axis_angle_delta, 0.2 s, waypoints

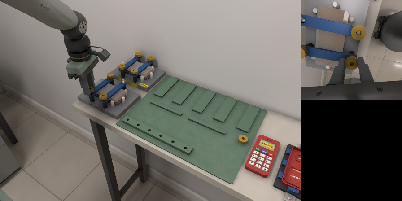R 511 81 924, 0 0 -100, -96 -29 0, 25. Base. Camera 98 -479 1439, 60 45 -66, 57 -82 -4

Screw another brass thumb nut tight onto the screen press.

position: 0.1 0.0 0.0; rotation: 0.00 0.00 -1.00 26.5; gripper: 0.0
base: 0.0 0.0 0.0
